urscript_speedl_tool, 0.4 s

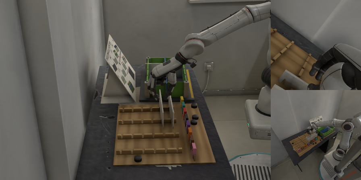R 99 798 1584, -7 100 0, -100 -7 0, 19, tips 21 46 176, 34 86 178, 9 87 178, -14 57 94, -31 55 85. Base. Camera 941, -1 43 90, 100 3 0

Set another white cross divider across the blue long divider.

speedl(in_tool([0.000, -0.005, 0.028, 0.00, 0.00, 0.00]), a=5)
rq_move(218)
set_thumb([0.000, 0.000, 0.000])
set_index([0.000, 0.000, 0.000])
set_middle([0.000, 0.000, 0.000])
set_ring([0.000, 0.000, 0.000])
set_little([0.000, 0.000, 0.000])
set_base([0.000, 0.000, 0.000])
